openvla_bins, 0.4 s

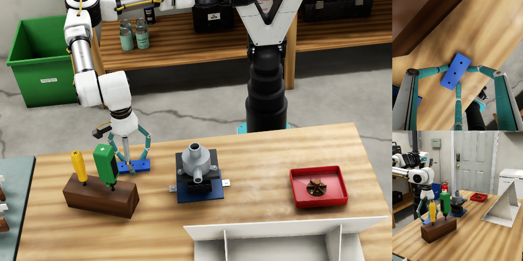R -188 98 1652, 8 72 69, -6 -68 73, 52, tips 0 -34 200, 26 18 199, -26 18 199. Camera 1198, -8 -72 -68

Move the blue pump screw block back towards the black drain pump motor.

128 121 122 128 128 128 114 128 117 128 139 133 129 117 133 129
